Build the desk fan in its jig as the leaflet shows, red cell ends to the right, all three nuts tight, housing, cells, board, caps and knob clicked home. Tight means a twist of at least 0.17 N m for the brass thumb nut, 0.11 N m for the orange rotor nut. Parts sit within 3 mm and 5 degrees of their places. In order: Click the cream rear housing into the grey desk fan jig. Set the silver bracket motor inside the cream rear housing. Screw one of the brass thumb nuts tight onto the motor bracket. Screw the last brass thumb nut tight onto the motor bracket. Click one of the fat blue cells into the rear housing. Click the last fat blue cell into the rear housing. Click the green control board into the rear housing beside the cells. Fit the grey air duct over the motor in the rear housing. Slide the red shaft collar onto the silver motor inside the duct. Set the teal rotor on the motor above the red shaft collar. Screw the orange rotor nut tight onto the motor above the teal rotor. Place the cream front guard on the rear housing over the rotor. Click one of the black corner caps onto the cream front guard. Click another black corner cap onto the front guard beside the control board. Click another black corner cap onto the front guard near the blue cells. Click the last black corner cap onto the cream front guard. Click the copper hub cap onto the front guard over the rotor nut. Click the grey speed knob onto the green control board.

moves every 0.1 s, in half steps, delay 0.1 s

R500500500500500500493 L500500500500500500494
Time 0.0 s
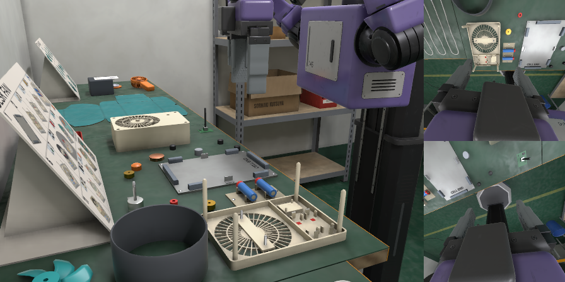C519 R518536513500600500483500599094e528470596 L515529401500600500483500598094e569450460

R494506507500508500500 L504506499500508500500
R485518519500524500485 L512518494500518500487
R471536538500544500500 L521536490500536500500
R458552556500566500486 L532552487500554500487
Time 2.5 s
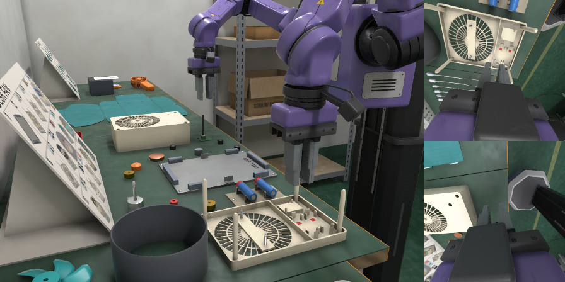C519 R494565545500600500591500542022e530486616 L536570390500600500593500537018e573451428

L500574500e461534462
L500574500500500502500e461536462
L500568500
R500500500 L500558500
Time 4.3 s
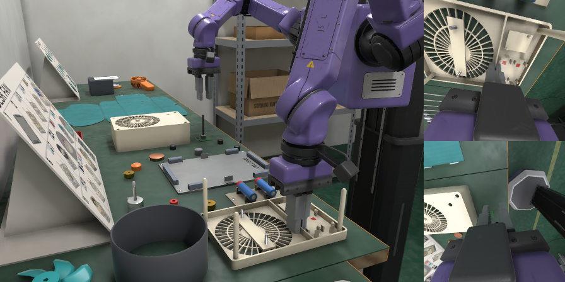C519 R494565544500600500591500542022e530486616 L536588390500600500593500537002e565460420

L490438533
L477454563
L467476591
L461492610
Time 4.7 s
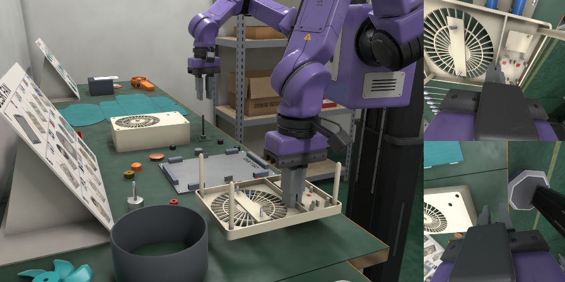C519 R494565544500600500591500542022e530486616 L533580399500600500593500538002e567454429

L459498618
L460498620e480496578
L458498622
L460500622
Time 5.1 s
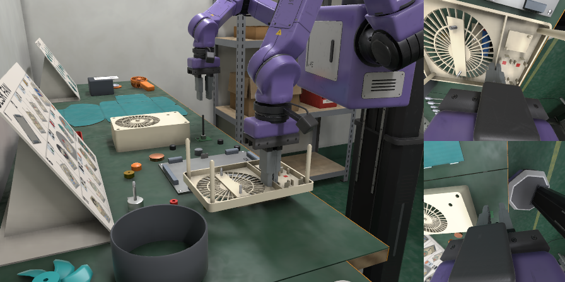C519 R494565544500600500591500542022e530486616 L526579419500600499593500538002e563453443

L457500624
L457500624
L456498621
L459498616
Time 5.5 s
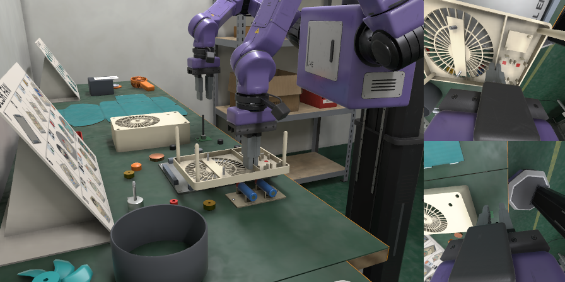C519 R494565544500600500591500542022e530486616 L519580441500600499593500538002e562454456

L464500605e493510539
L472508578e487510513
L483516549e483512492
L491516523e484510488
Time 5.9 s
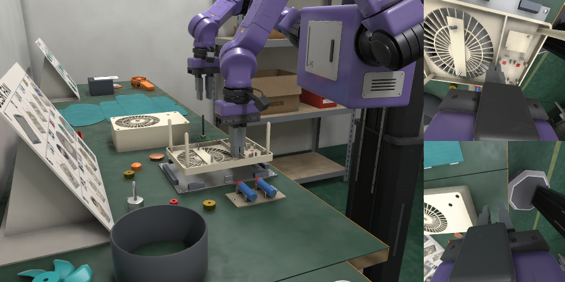C519 R494565545500600500591500542022e530486616 L514580455500600499593500538002e561455461

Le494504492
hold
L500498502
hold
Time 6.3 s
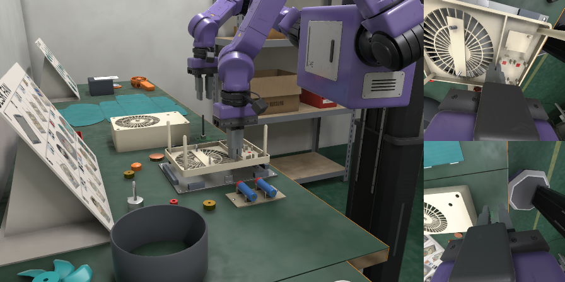C519 R494565545500600500591500542022e530486616 L513582456500600500593500538002e559456460

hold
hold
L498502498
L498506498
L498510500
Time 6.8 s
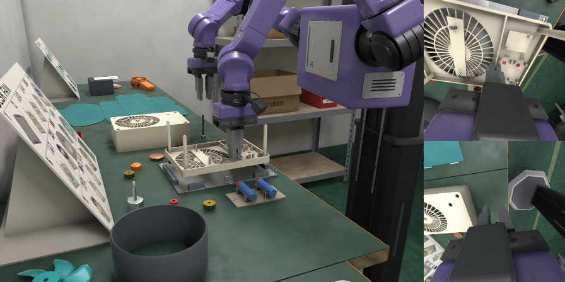C519 R494565545500600500591500542022e530486616 L513582456500600500593500538002e558457460

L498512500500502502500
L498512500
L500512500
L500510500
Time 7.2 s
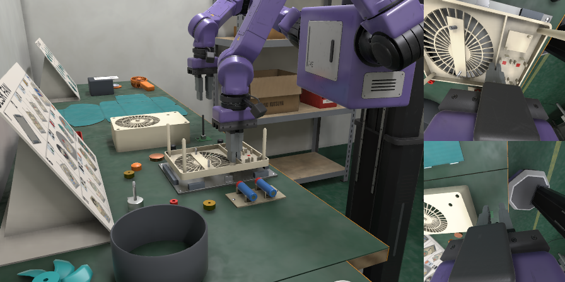C519 R494565545500600500591500542022e530486616 L513585456499600500593501537002e557458460

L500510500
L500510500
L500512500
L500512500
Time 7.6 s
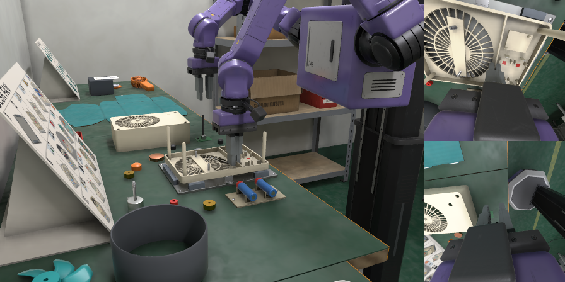C519 R494565545500600500591500542022e530486616 L513587456499600500593501537002e555459460

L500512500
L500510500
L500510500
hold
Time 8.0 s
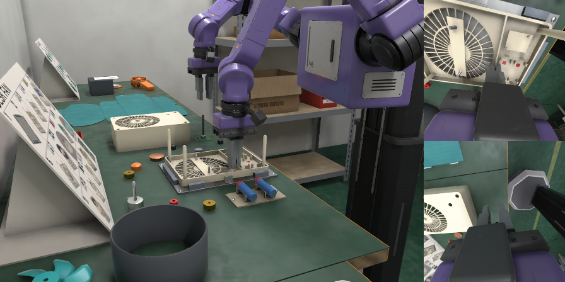C519 R494565545500600500591500542022e530486616 L513589456499600500593501537002e554460460

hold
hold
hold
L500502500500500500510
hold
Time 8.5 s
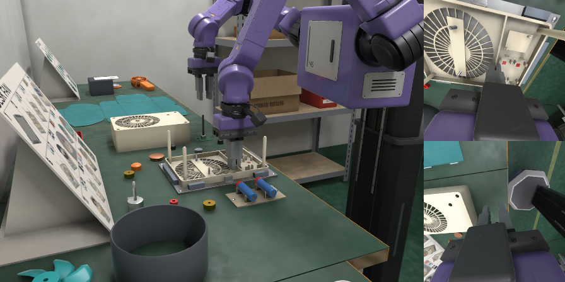C519 R494565545500600500591500542022e530486616 L513589456499600500593501537002e554460459

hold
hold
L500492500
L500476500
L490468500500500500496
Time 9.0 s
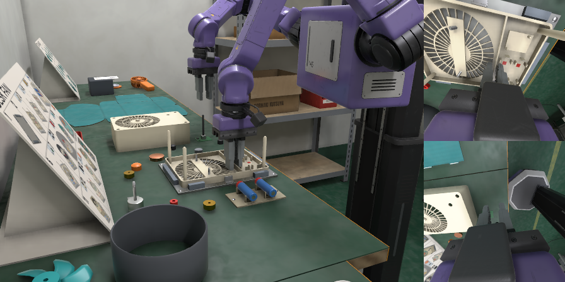C519 R494565545500600500591500542022e530486616 L513588456499600500593501537012e554460459

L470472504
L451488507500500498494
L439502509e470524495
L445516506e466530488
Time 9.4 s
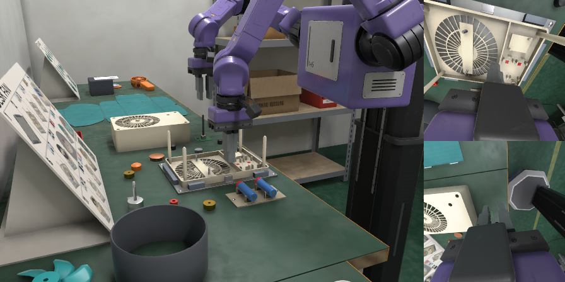C519 R494565545500600500591500542022e530486616 L508584457500600500593500537000e554460460

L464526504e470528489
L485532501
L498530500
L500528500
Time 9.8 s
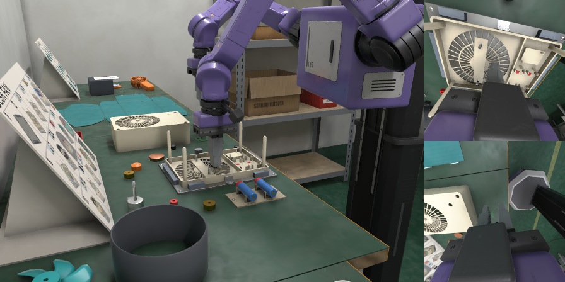C519 R494565544500600500591500542022e530486616 L502589458500600500593500537000e549465458

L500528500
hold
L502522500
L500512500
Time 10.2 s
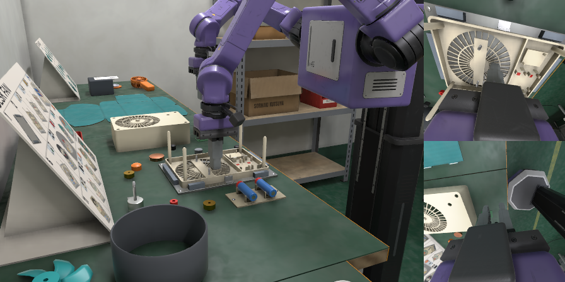C519 R494565545500600500591500542022e530486616 L502589458499600500593501537000e548465458

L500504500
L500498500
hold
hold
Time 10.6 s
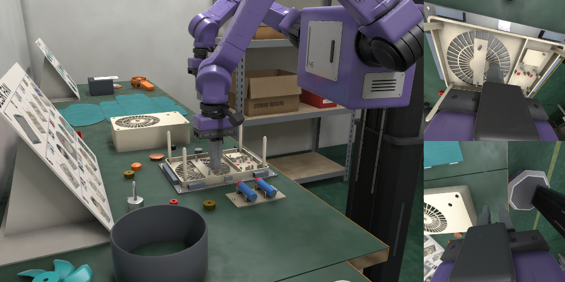C519 R494565544500600500591500542022e530487616 L501589458500600500593500537000e549465458

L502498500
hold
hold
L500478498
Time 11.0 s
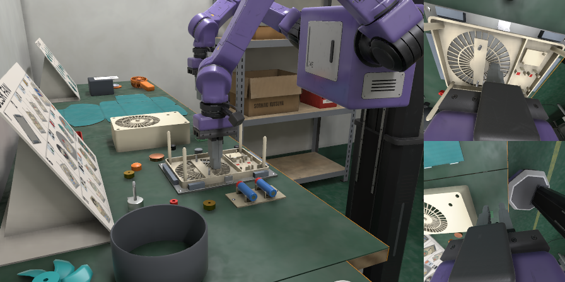C519 R494565545500600500591500542022e530487616 L502589458500600500593500537000e549465458

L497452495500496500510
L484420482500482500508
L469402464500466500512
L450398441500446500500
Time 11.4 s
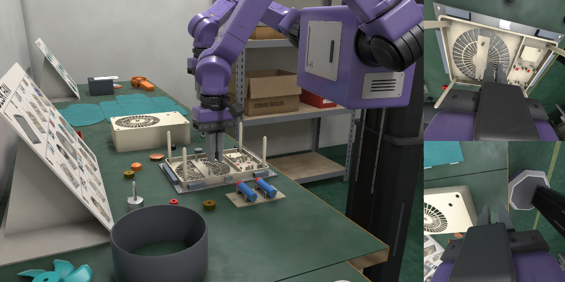C519 R494565545500600500591500542022e530487616 L500580456500600500591500542006e555459457

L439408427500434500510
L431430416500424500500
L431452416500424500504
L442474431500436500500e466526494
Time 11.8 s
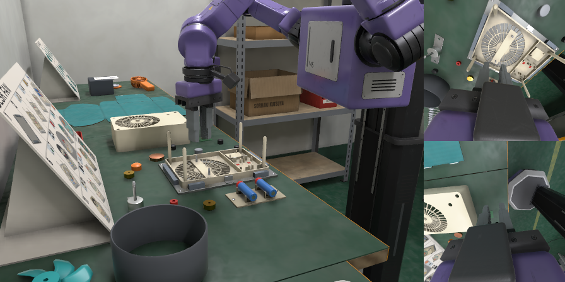C519 R494565545500600500591500542022e530487616 L490565444500600500567500574028e555459455

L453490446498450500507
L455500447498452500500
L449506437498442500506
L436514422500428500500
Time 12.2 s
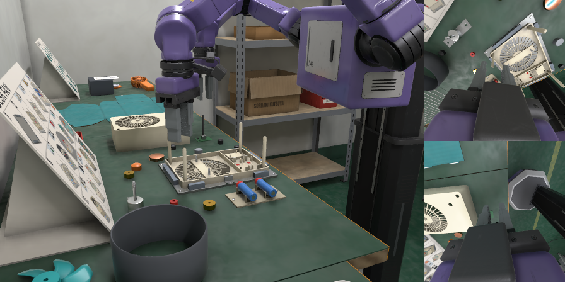C519 R494565545500600500591500542022e530486616 L481563433500600500539500592041e548465453

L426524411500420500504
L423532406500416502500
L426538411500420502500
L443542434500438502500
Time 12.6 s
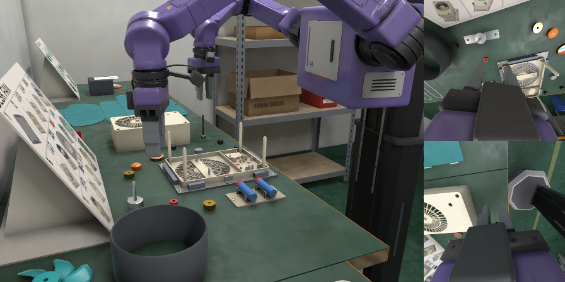C519 R494565544500600500591500542022e530486616 L468567418501600500493500600045e538479445

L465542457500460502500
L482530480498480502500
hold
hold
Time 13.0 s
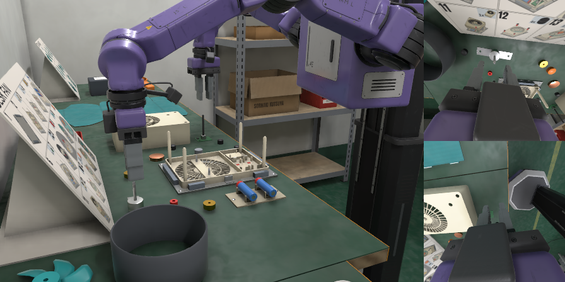C519 R494565544500600500591500542022e530486616 L462573411501600500469500595045e534488441

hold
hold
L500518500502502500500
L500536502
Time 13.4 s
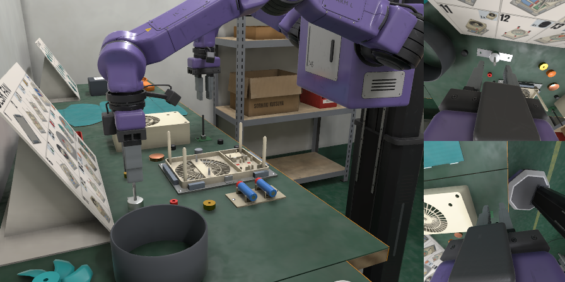C519 R494565545500600500591500542022e530486616 L462573411500600499469501595045e534488441

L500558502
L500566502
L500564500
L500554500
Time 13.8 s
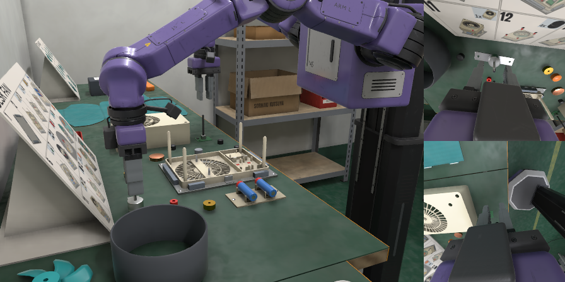C519 R494565544500600500591500542022e530486616 L462583411500600500470500595045e532494440

L500540500
L500530500
L500516500
hold
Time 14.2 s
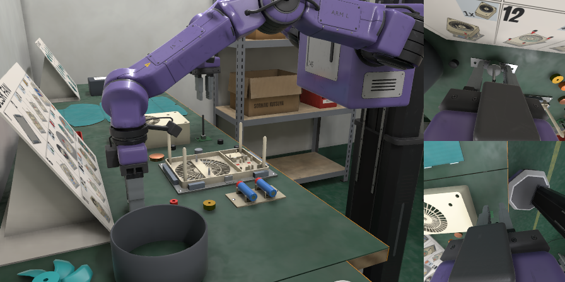C519 R494565544500600500591500542022e530486616 L462590411500600500470500595045e531497439

hold
L500500500500500500460
L500500500500500500460
L500500500500500500470
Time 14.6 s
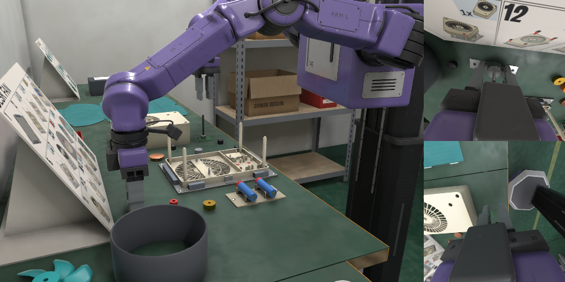C519 R494565545500600500591500542022e530486616 L462590411500600500470500595030e531498439

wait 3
L502480502
L506460510
L520434529e519432535
L539422552500498500500e525412553
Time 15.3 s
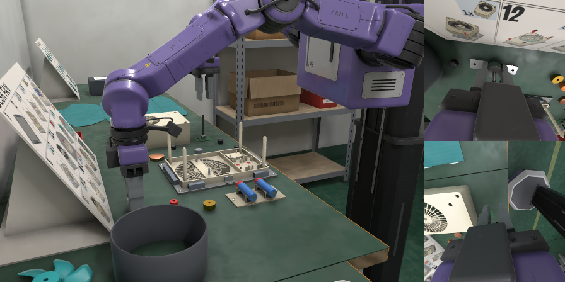C519 R494565544500600500591500542022e530486616 L462586412500600500470500595029e532492441

L552414569500496500500
L558416577
L562420580500496498500e558404550
L561428582500496498500e565410531
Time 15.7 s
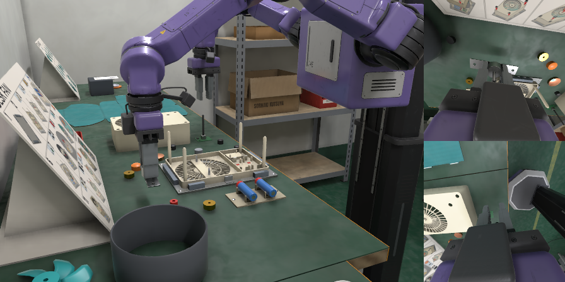C519 R494565545500600500591500542022e530486616 L469574422499600500468500595029e538479450

L559444581e563422523
L556462576502496498500e556438517
L547480564e542458514
L539496552e532472505
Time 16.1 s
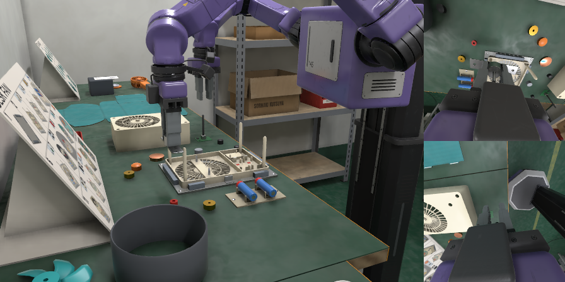C519 R494565545500600500591500542022e530486616 L481563437499600500466500594029e550463456

L539516554500498498500e524480503
L547536564e518484502
L550560569500498500500e505494505
L547576564500498500500e492506500
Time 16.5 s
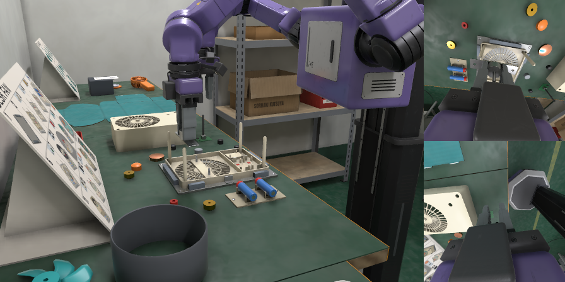C519 R494565544500600500591500542022e530486616 L488567447500600500465500594029e554460457

L534576547e482516500
L522562530
L511536513
L505516505
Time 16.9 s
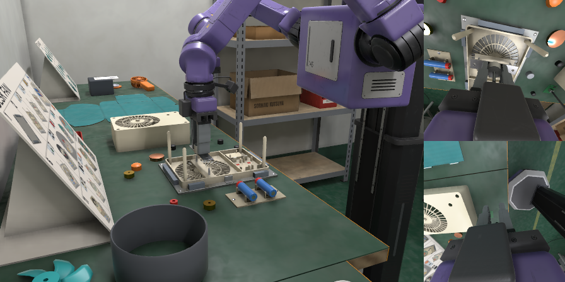C519 R494565545500600500591500542022e530486616 L494579455500600500464500593029e551463457

hold
L500500500500498500500
hold
hold
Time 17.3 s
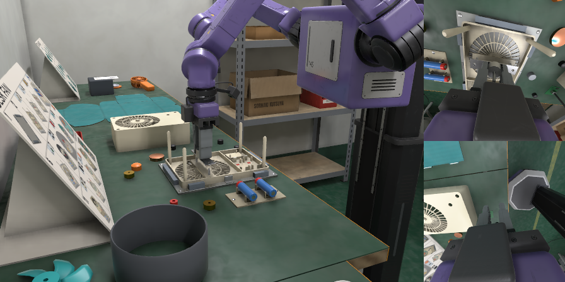C519 R494565545500600500591500542022e530486616 L494580455500600500463500593029e550463457

hold
L500504500
L500508500
L500512500
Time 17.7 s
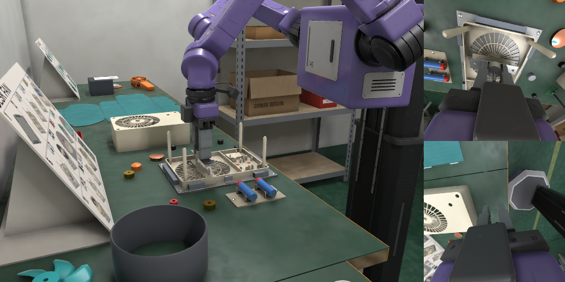C519 R494565545500600500591500542022e530486616 L494581455500600500463500593029e550463457

L500512498
L500512498
L500512500
L500512500
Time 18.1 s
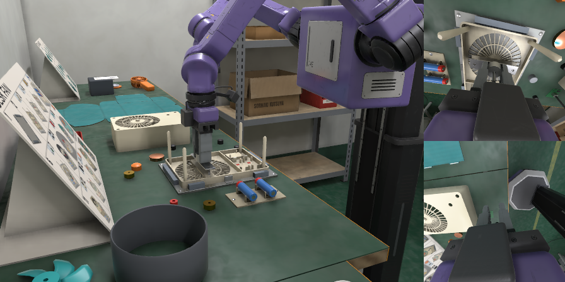C519 R494565545500600500591500542022e530486616 L494583455500600500463500593029e549464457

L500512500
L500512500
L500510500
L500510500
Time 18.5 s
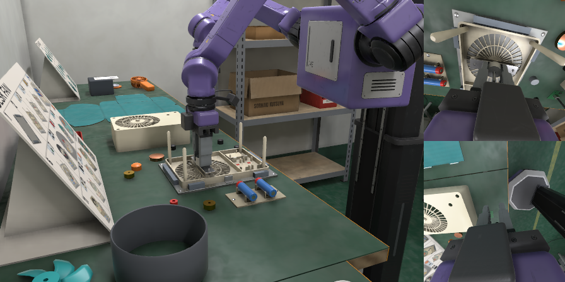C519 R494565545500600500591500542022e530486616 L494585455500600500463500593029e548466457

L500510500
L500512500500500500513
hold
hold
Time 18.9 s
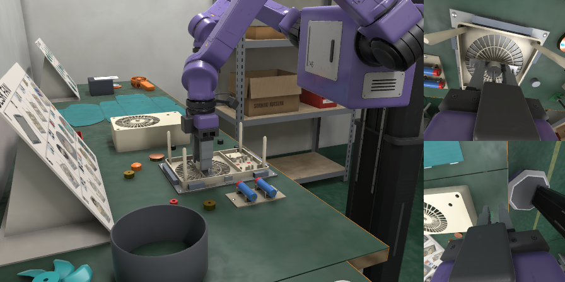C519 R494565545500600500591500542022e530486616 L494587455500600500463500593042e547467457

hold
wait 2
L500480500
L500456500
L500422498
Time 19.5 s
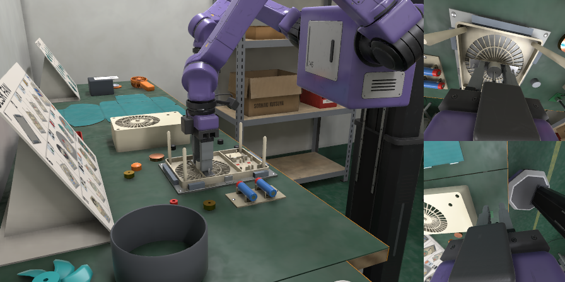C519 R494565545500600500591500542022e530486616 L494586455500600500463500593042e547466457

L503404495498498500500
L504412481498496500500
L504436464500494500500
L505468452500492498500
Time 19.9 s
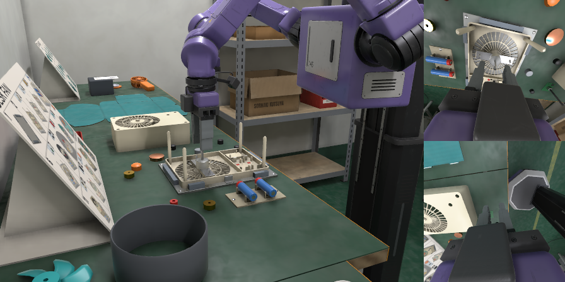C519 R494565545500600500591500542022e530486616 L494571453500600499462500592042e556458457

L505488444500490498497
L507502426500486498500
L509510406500484500500
L511522388500480500500
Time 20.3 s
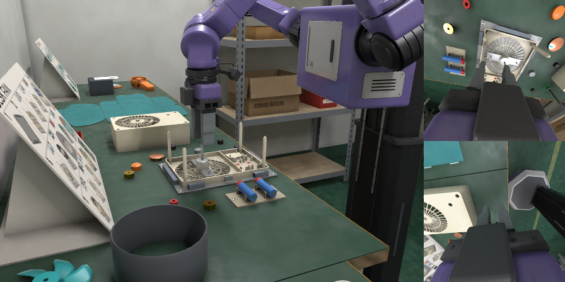C519 R494565545500600500591500542022e530486616 L495568442500600500456500590039e557457450

L513534380500480500500
L513548382498480500500
L511554390498482502500
L510550412498484502500
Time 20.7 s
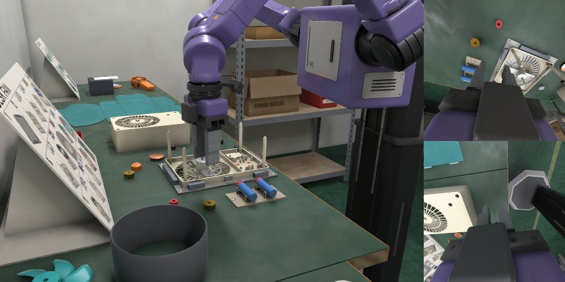C519 R494565544500600500591500542022e530486616 L497574422501600500446500584039e553461440

L506538436500488502500
L504522464
hold
hold
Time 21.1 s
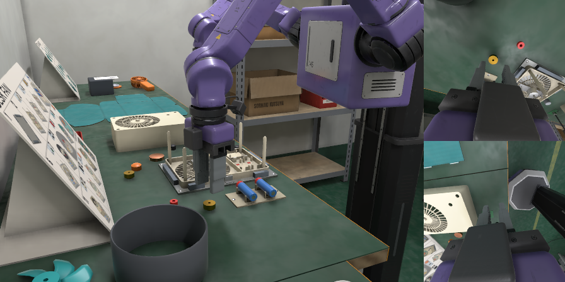C519 R494565544500600500591500542022e530486616 L498581412500600500440500580039e551464435

hold
hold
hold
L500516500
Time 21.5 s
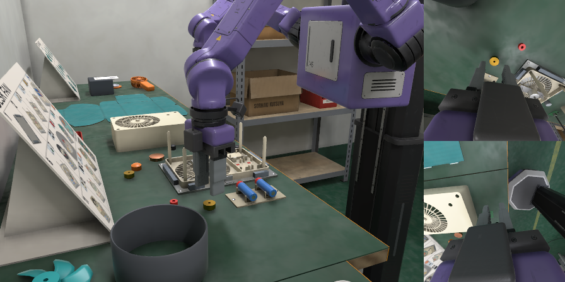C519 R494565545500600500591500542022e530486616 L498581411500600500440500580039e551464435

L500532500
L500542500
L500542500
L500534500
